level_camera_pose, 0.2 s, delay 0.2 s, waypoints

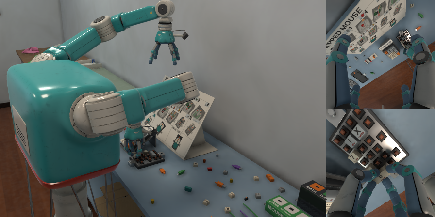R -115 658 1152, 1 100 0, -87 1 -50, 11, tips 0 -11 122, 22 0 123, 0 13 123, -21 0 122. L 9 296 1336, 0 100 0, 57 0 -82, 126, tips 0 73 123, 73 0 123, 0 -73 123, -73 0 123. Base. Camera 702, 0 37 93, 100 -1 0
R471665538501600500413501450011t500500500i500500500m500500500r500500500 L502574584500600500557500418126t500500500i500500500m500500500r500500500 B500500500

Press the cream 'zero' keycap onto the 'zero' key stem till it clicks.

R471664538501600501413501450018t500496500i504500500m500504501r496500501
